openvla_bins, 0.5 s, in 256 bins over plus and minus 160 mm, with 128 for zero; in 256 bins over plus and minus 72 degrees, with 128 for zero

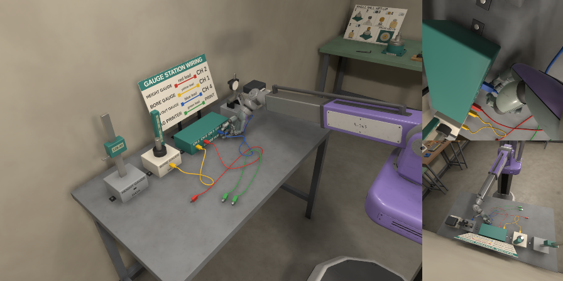R 57 -50 1460, -84 44 -32, 13 73 67, 20, tips 17 46 119, 22 79 124, 3 82 126, -8 25 75, -19 28 73. Base. Camera 1720, -6 -81 -58

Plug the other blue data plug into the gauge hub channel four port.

149 109 123 132 130 129 46 128 128 128 128 128 128 127 118 126 128 128 128 128 128 128 128 128 128
